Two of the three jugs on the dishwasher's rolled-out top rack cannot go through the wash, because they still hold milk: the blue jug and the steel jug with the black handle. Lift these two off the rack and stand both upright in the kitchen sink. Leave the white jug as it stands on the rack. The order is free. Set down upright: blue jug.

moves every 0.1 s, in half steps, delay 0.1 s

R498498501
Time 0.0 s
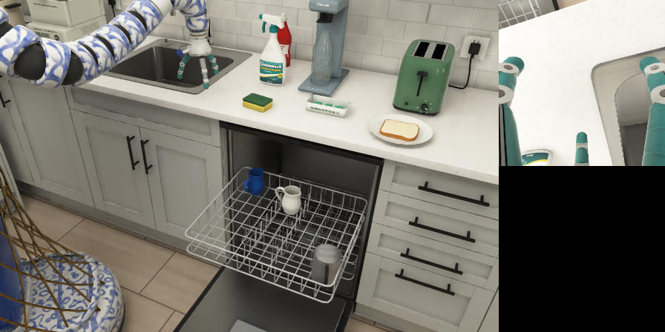C534 R456660633500600500468500595142t500418647i571541647m429541647e414597584

R505498496
R515496490500502500500
R536494476499504498500
R557492464499506498500
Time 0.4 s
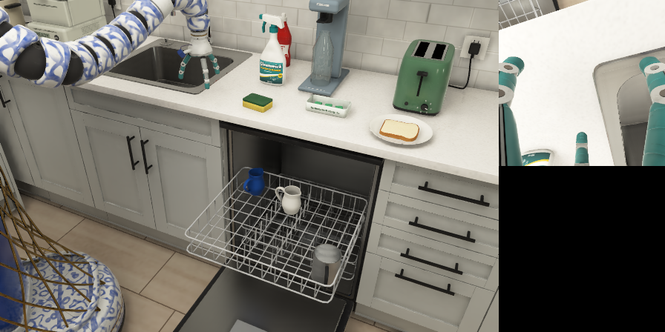C534 R459659632500600500469500595142t500418647i571541647m429541647e415597584

R578488447499510496500
R596486432499514496500t500501500e571490456
R604484418499518496500e577488448
R611486407499520496500i499500500m501500500e578490441
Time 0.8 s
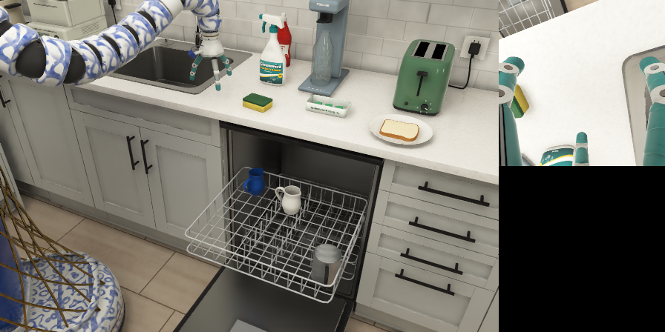C534 R473657622501600499475501597142t500419647i571541647m429541647e425595578

R609488404500524496500t500503501i496498502m504498502e574496440
R607488402500526494500t500509503i488493504m512493504e570494437
R604488397500528494500t500504501i495497502m505497502e566494432
R599486394499530492500t500512503i484490504m516490504e559494435
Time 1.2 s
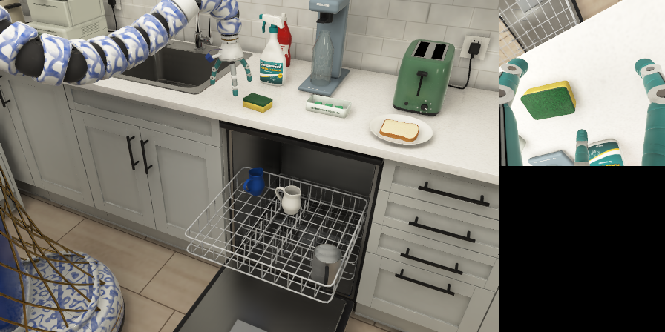C534 R491656607504600499489502599131t500425649i563536650m437536650e437594568

R597488389501532491500t500500499i499500500m501500500
R592490386503534490500t500513502i483490502m517490502
R589492383503534490500t500498498i504502498m496502498
R585494379503536490500t500511500i488493500m512493500
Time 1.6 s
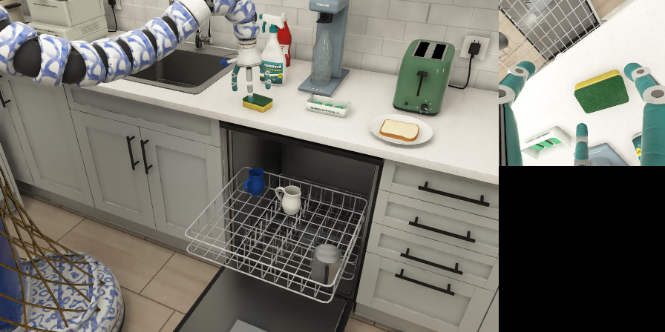C534 R507654588508600499507501600108t500434650i552530651m448530651e445595557

R580496378504536488500t500495498i510506497m490506497
R577498375504536488500t500494498i511506496m489506496
R574504372505536485500i511507496m489507496
R570512373505536485500t500498498i504502497m496502497
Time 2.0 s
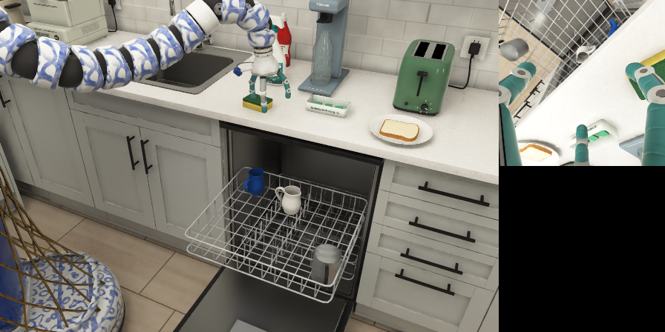C534 R520654569514599499527497596127t500428647i562536648m438536648e450599547

R567522372505538485500
R566526373505536485500i499499499m501499499
R563532372507536485500t500501500
R561534372507534485500
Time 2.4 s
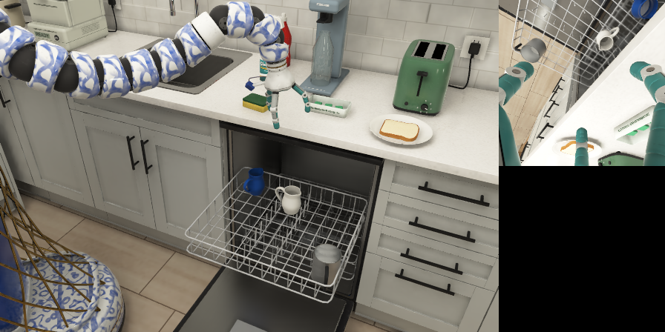C534 R532658548521598499545491589125t500429646i561535646m439535646e454605535

R559538371507534485500
R559538373506530483500
R559540373508528482500
R557540374508528482500
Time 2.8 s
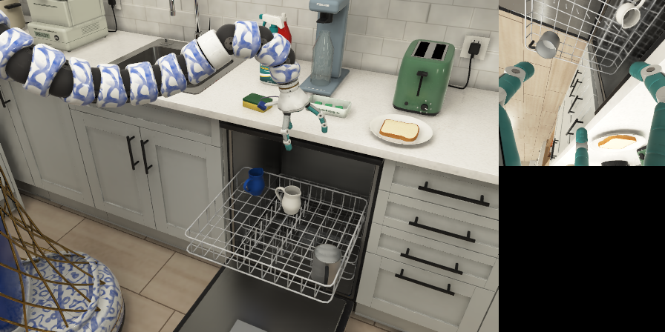C534 R542665527528596499559483579124t500430647i561535646m439535646e458611522

R559540371508526482500
R557538372508522482500
R553536380506518483500
R545532393505516485500
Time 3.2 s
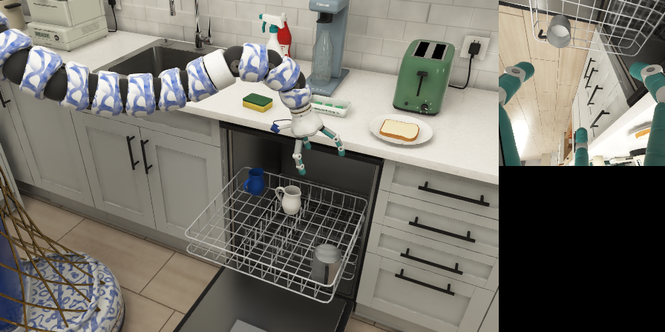C534 R552672506536593499567475569124t500430647i561535646m439535646e460615506

R537526416506512487500
R525518435505508490500
R518508461
R506504483
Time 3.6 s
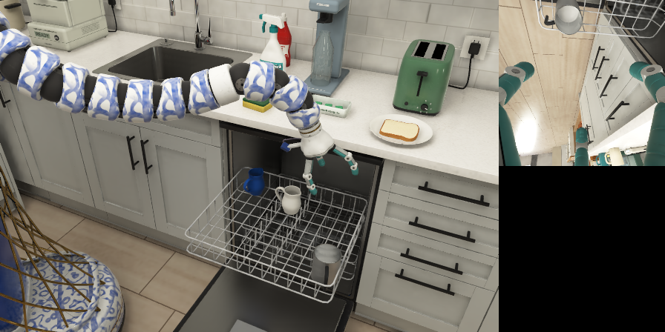C534 R558676495541591499570470565124t500430647i561535646m439535646e462616498

R500500494499500498500
R497500499
hold
hold
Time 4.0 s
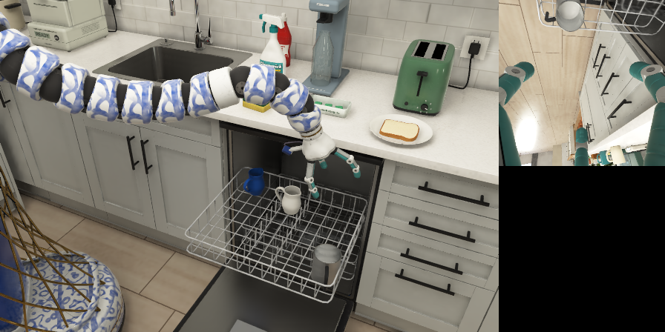C534 R558676493542591499569469565124t500430647i561535646m439535646e462617496

hold
hold
R497494503
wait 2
R496496501
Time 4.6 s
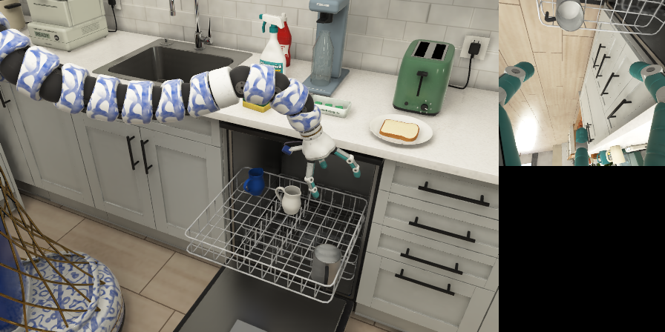C534 R558676494542591499569469565124t500430647i561535646m439535646e462617496

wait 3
R496502501
R496512501e500510496
R496524501e500524496
R498536501e501538497
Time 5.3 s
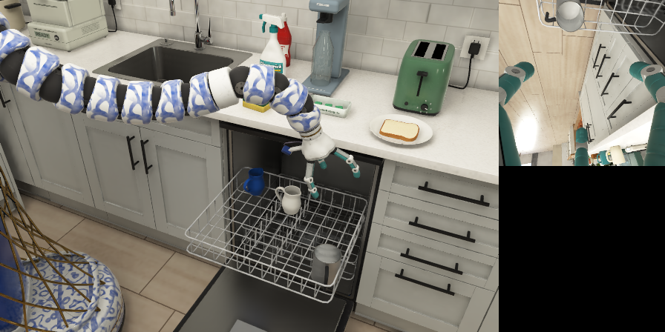C534 R558677494542591499569469565124t500430647i561535646m439535646e461619496

R499548503e501546497
R498558501e501554497
R499562503e501556497
R499556503e501556497
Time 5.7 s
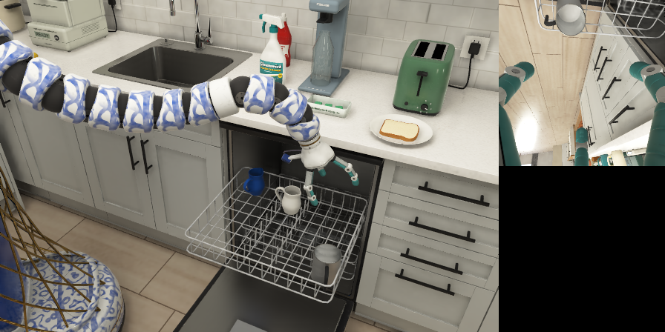C534 R558686494542591499569469565124t500430647i561535646m439535646e462627496

R499556503e501556497
R499556503e501558497
R498558501e501560497
R498558501e501560497
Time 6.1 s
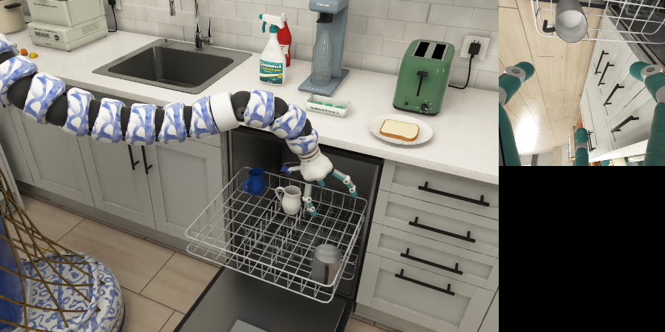C534 R558696494542591499569469565124t500430647i561535646m439535646e462637496

R498558501e501560497
R496558501e501560497
R498556501e501560497
R498556501e501560497
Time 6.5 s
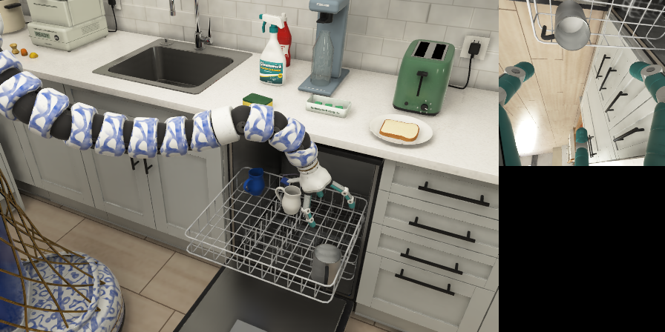C534 R558705494542591499569469565124t500430647i561535646m439535646e462647496

R498560501e501560497
R498560501e501558497
R498554501e501554497
R498550501e501552497
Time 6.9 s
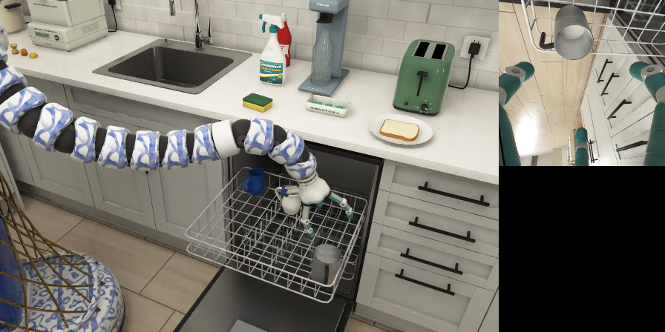C534 R558715494542591499569469565124t500430647i561535646m439535646e462656496

R497548503e501552497
R497554503e501556497
R498558501e501560497
R499558498e501560497
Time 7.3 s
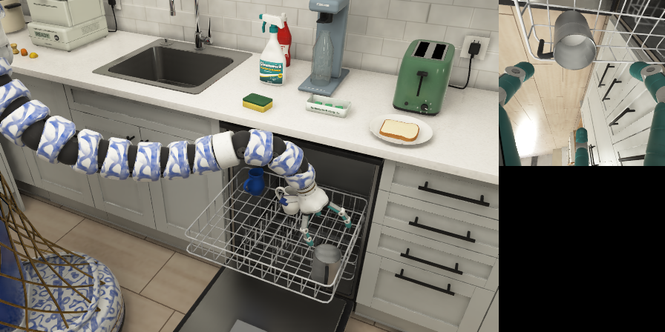C534 R558724494542591499569469565124t500430647i561535646m439535646e462665496

R499554498e501558497
R498548501e501554497
R497538503e502548499
R498526501
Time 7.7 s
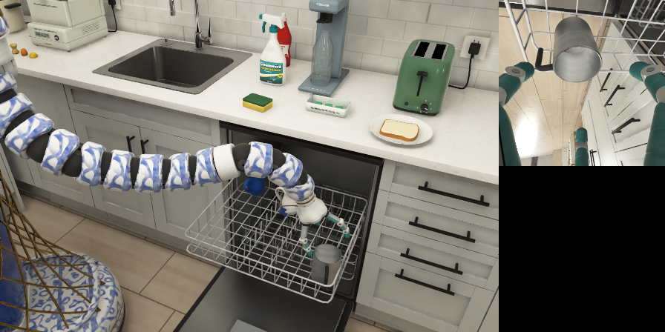C534 R558733494542591499569469565124t500430647i561535646m439535646e462674496

R498514501
hold
hold
hold
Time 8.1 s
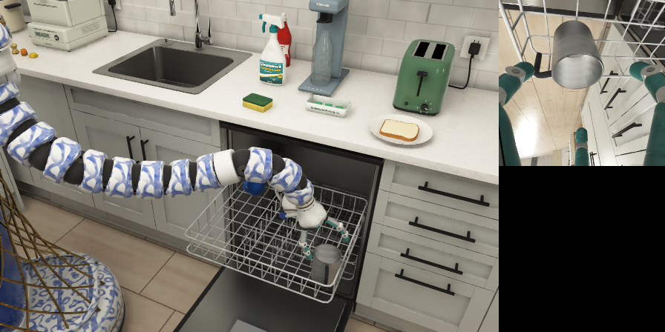C534 R558736494542591499569469565124t500430647i561535646m439535646e462676496

hold
hold
R501508497
R506520493
R512538491
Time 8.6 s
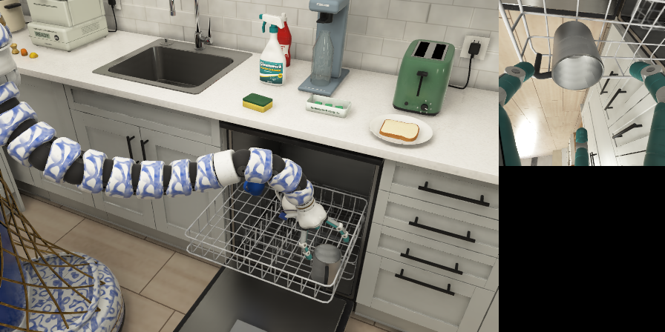C534 R558737494542591499569469565124t500430647i561535646m439535646e462676496

R516552492
R515564494
R512570498
R510562498
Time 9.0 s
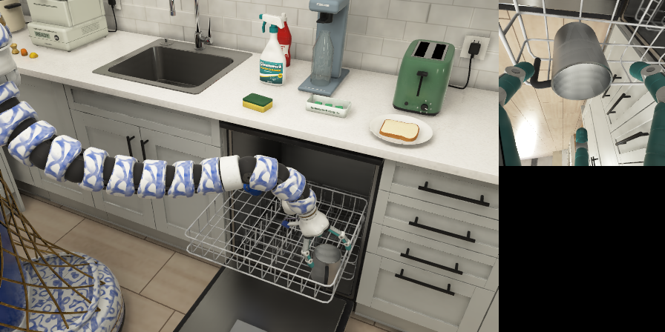C534 R561746492542591499570469565124t500430647i561535646m439535646e465676493

R506554500
R503546501
R505534502
R501522504
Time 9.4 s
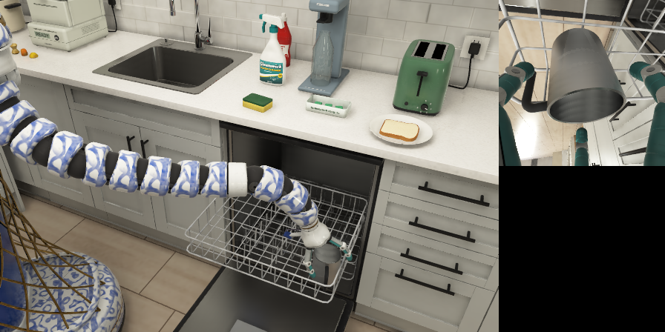C534 R562755492542591499570469565124t500430647i561535646m439535646e468675491

hold
hold
R496500500t500505500i494497500m506497500
Rt500511500i489494500m511494500
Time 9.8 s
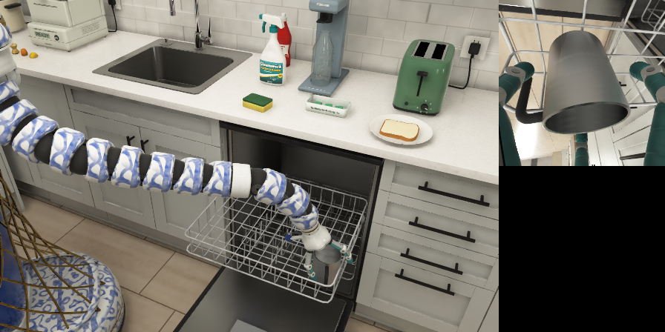C534 R563757492542591499569469565124t500430647i561535646m439535646e469674491

Rt500511500i489494500m511494500
Rt500508500i489494500m511494500
Rt500505500i489494500m511494500
Rt500504500i489494500m511494500
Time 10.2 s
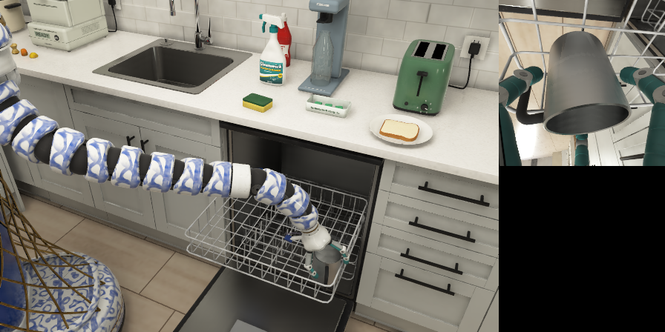C534 R563757492542591499569469565097t500442647i548528646m452528646e469674491

Rt500506500i498499500m511494500
Rt500508500i502501500m499500500
Rt500500501i495497500m504498500
Rt500504500i486492499m510493499
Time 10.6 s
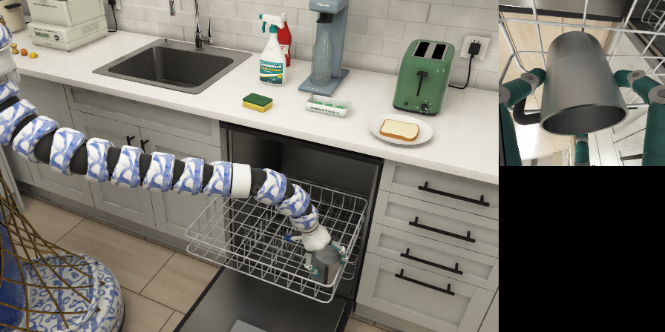C534 R563757492542591499569469565088t500446647i545526646m457526647e469673491

Rt500509500i479488497m519488497
Rt500512499
Rm518491496
hold
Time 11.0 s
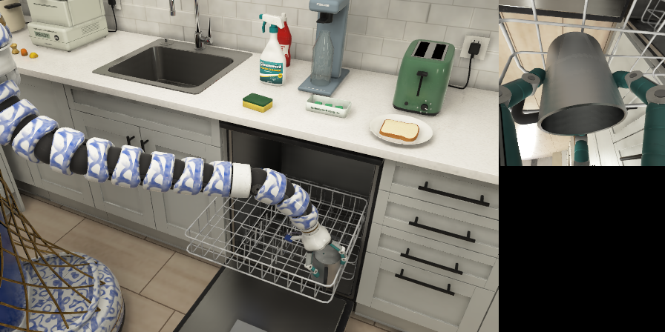C534 R563757492542591499569469565084t500445647i542524647m459523647e469673491

hold
hold
R496490501
R494478502
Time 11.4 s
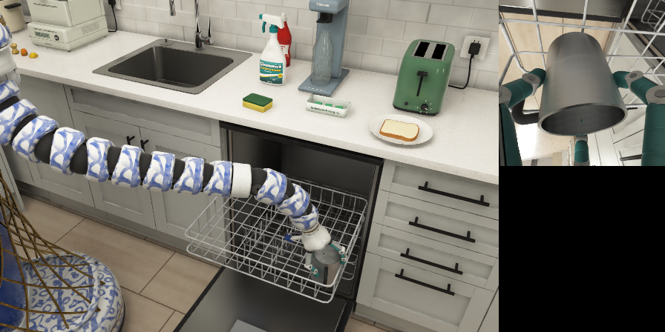C534 R563757492542591499570469565084t500445647i542524647m459523647e469673491

R491458505
R489438506m516492497
R488418509
R484412508
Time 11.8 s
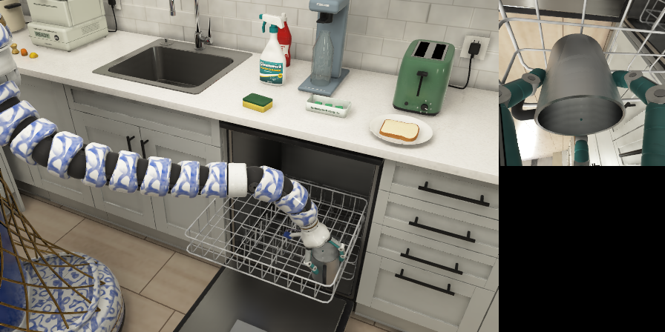C534 R561751493542591499569469565083t500445647i542523647m460522646e465677493

R482414509
R486416507
R490432508i483490496
R489452506
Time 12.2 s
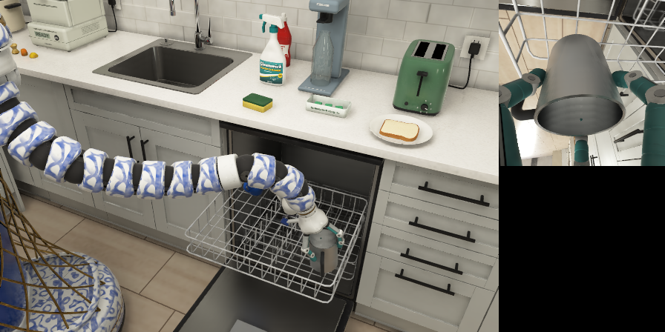C534 R559738494542591499569469565082t500445647i542523647m461522646e462676496

R495468504
hold
hold
hold
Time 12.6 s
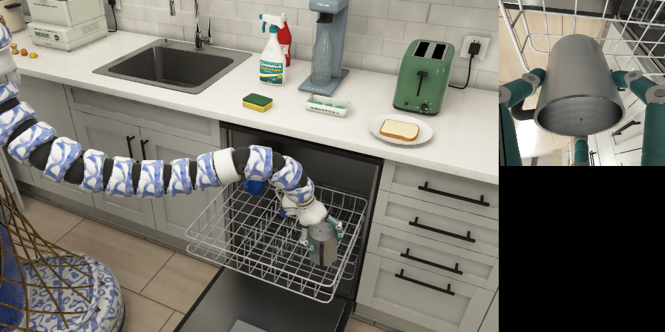C534 R558734494542591499569469565082t500445647i542523647m461522646e462675496

R496482501
R497466503499498503500
R495440508500494504500i484489497m514493498
R493416515498492507500
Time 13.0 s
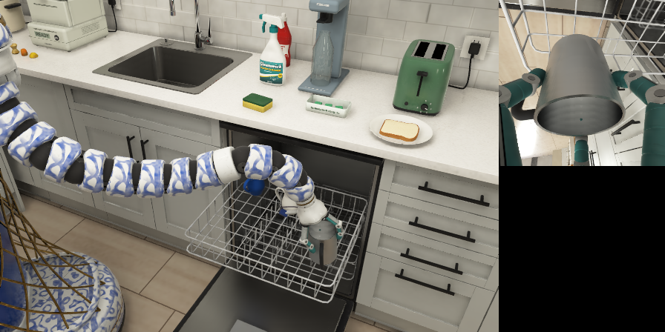C534 R558731494541591499569469565082t500445647i542523647m461522646e463673497

R487392528498488507500
R482374543497486510500
R477364558497482510500e515406522
R472364568497480510500e512404527
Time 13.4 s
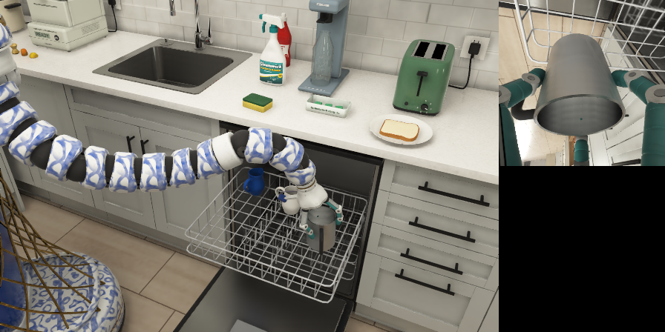C534 R556715499538593501566473570082t500445647i542522647m461522646e464662499

R468366574496480508500e506408534
R464372580496480508500
R463374584498480505500
R460374588498480505500
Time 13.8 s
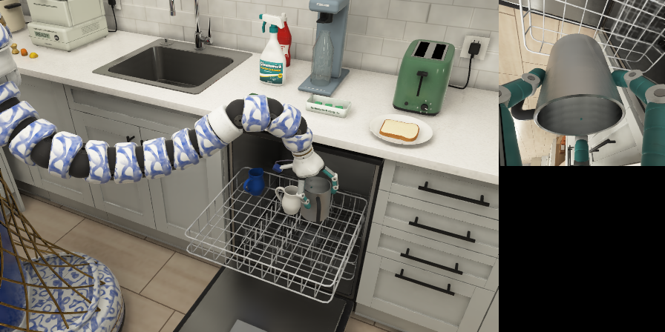C534 R551695510533594503559477577082t500445647i542522647m461522646e465649506

R457376591497482503500
R454380594497484503500e491406538
R454386599499484503500e484398521
R450390595499486503500e481390505
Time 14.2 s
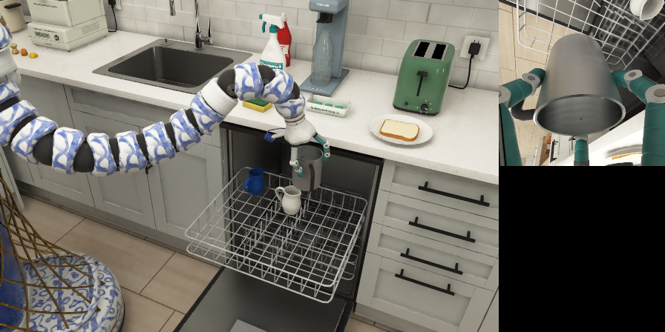C534 R544676525532595505552478583082t500445647i542522647m461522646e463636513

R450390600501488502500e484388502
R447396603501488502500e483394506
R446402608501488502500e487400516
R444408613500488500500e485408527
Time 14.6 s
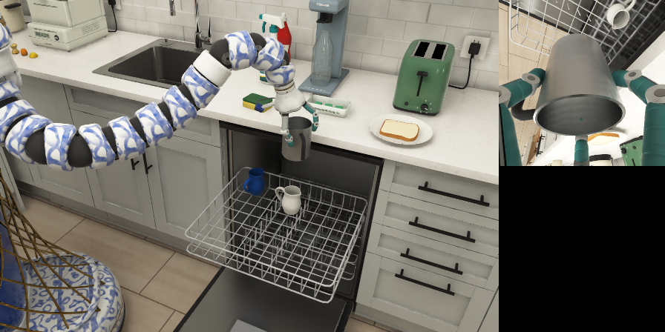C534 R537660541531595506546479586082t500445647i542522647m461522646e460618515

R443414615500490500500e485412535
R441422621500490500500e487422545
R439428623502490499500
R438438626503490501500e485440561
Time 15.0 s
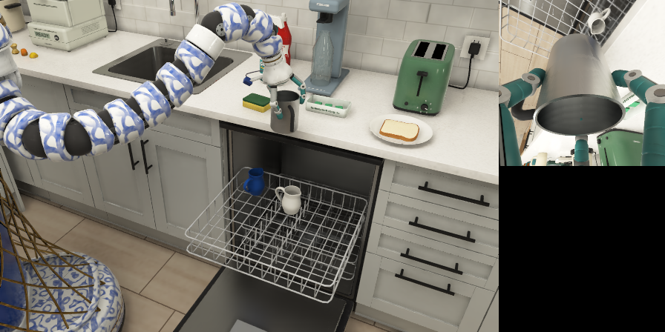C534 R528647559530595508541480589082t500445647i542522647m461522646e457606522

R435448629500490500500e483450568
R434460632500492500500
R432472632500492500500
R430478633500492500500t501512499m513492497
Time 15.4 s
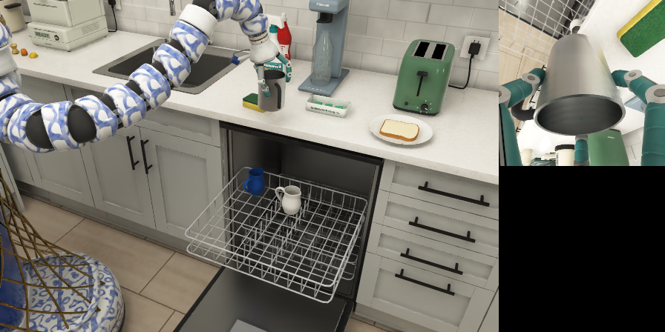C534 R518639580530595510537479591082t500445647i542522647m461522646e453599534

R428486634500492500500
R426492632500492500500e467478583
R423496631
R421500630502494499500
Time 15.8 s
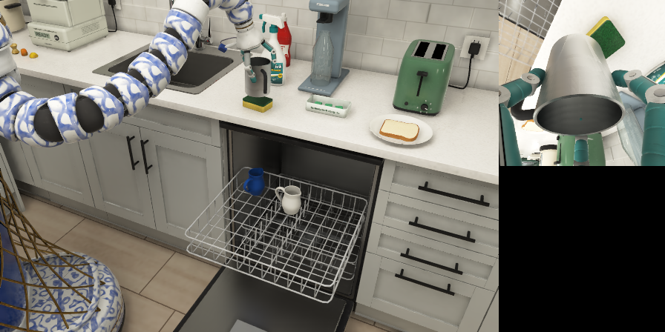C534 R507638601529595511533479592082t500444647i542522647m461521646e448595548

R417500627502494499500
R415502626
R412504625500496500500t501513499i483490496m512493498
R410508624
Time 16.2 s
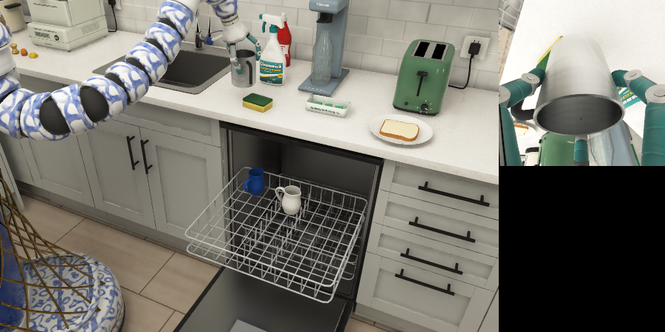C534 R494638621529595512530479593082t500444647i542522647m461521646e441594562

R409510622
R406510621
R403510617
R400510616500502500500
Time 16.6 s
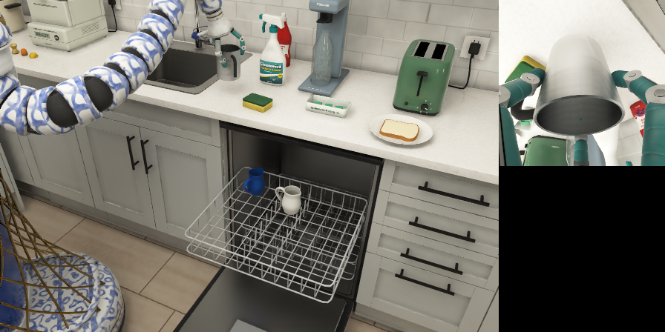C534 R482640638528595512530479593082t500445647i542523646m460521646e435592573

R399514613500504500500
R398518609
R397522607499504498500
R397526607501504497500e426500592
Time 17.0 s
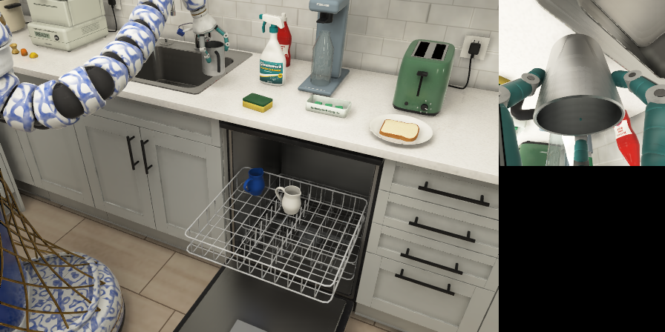C534 R464644659528595511532480593082t500445647i541523646m460521646e422590592

R401538606e426506592
R404554602502504499500e427516591
R411568598e430520586
R420582590t501513499i483488496m512494498
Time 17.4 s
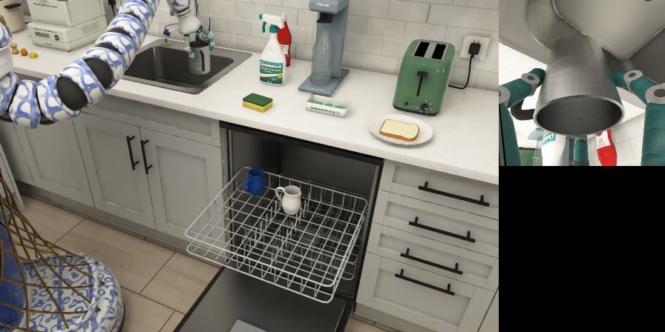C534 R449650676529595511533479592082t500445647i541523646m460521646e410591606

R436602580500500500500
R449616568
R467626555500498500500
R478626543502496499500
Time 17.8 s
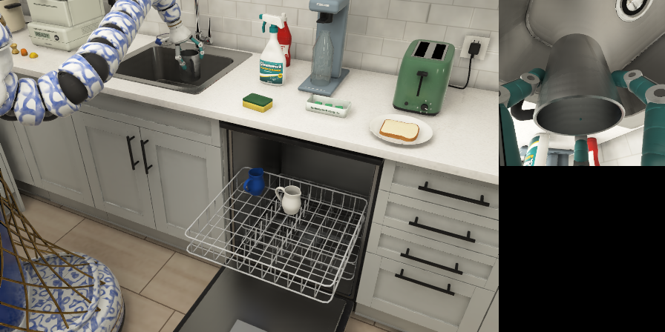C534 R439667689529595510534480592082t500444646i542522646m460521646e401598618

R489616528502494499500
R493600515
R495582508e503574507
R498570501
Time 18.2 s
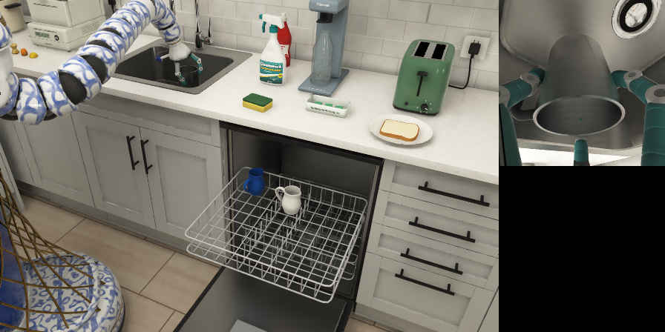C534 R436685694528595511532479593082t500444646i542522646m460521646e400608622

R499560498502498499500
R501550497
R499540498
R499530498
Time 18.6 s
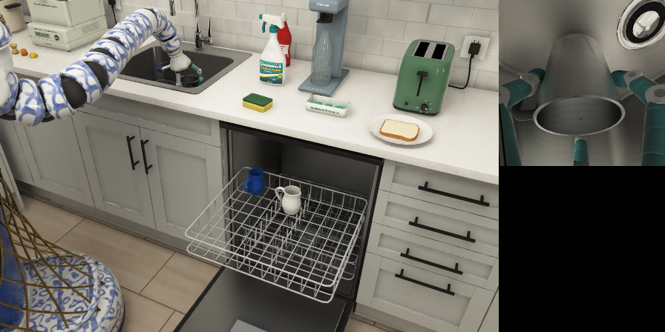C534 R437696694528595512531479593082t500444646i542522646m460521646e400616622

R497522499
R497518499
Re499572496
R497504499e498568494
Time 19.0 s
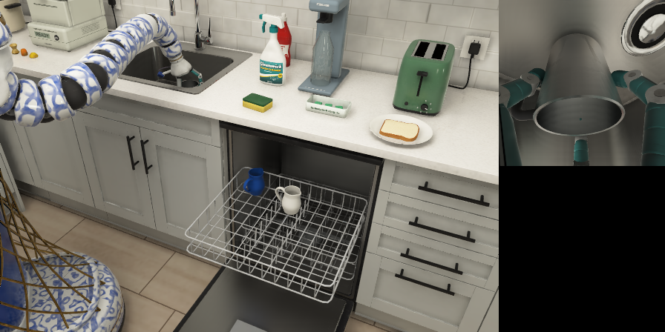C534 R437700694528595512531479593082t500444646i542522646m460521646e400618622

Re500566494
Re500566494
Re500566494
R499500498e500566494
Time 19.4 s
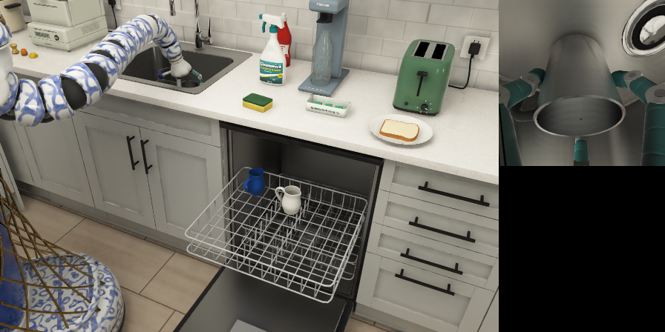C534 R436700694529595512531479593082t500445646i541523646m461522646e400618622

Rt501513499i484487496m510493498
hold
hold
hold
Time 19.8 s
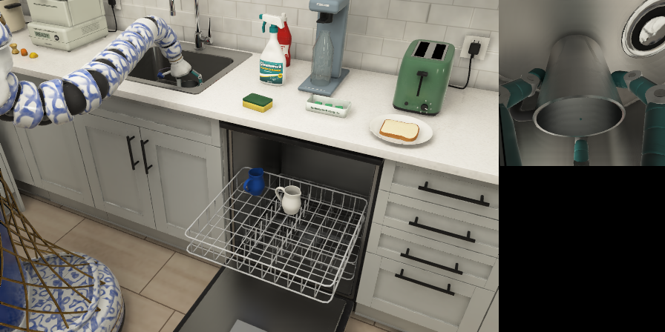C534 R436700694528595512531479593082t500445646i541523646m460522646e400626621

hold
hold
R499500498t501507500i492493499m505497499
Rt500501500i500500501m500500501
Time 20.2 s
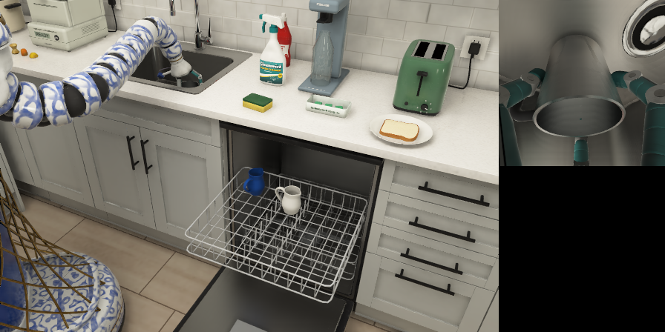C534 R436700694528595512531479593082t500445646i541523646m460522646e400626621

Rt500498500i502501500m498501500
Rt500496500i503502500m496502500
Rt500490500i511506499m487508499
Rt500488500i516509499m485509500
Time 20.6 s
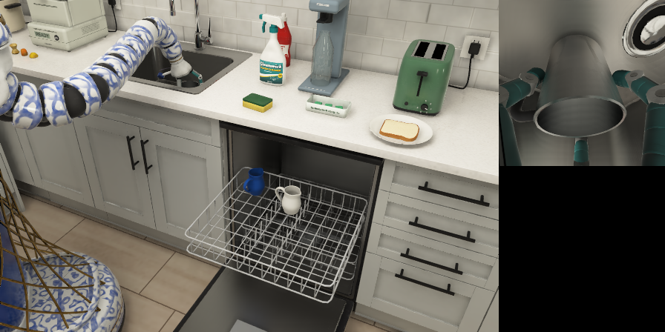C534 R437701694528595512531479593089t500442646i544525647m457523647e400626621

Rt500495500i511507500m489507500
Rt500501500i505503500
hold
Ri499500500
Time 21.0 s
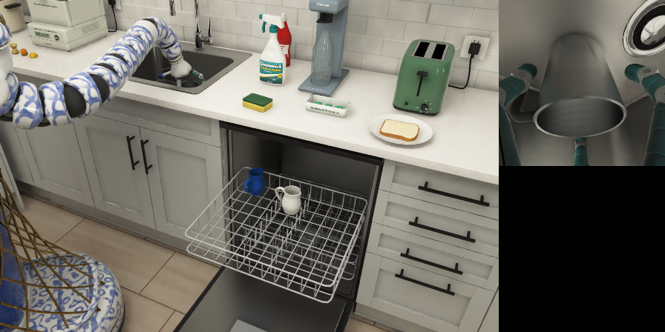C534 R437701694528595512531479593113t500435646i556532646m445531647e400626621

Rm500501500
hold
hold
hold
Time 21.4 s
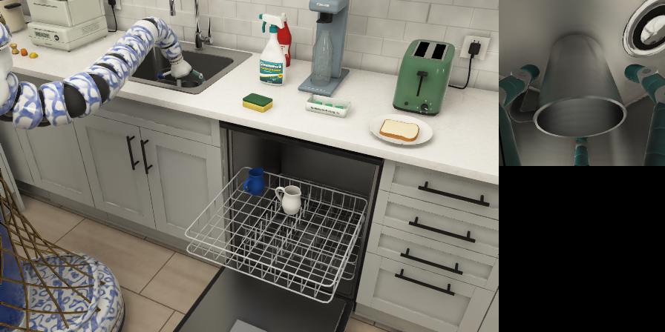C534 R437701694528595512531479593112t500436646i556532646m445532647e400626621

hold
hold
R499500498
R499500496
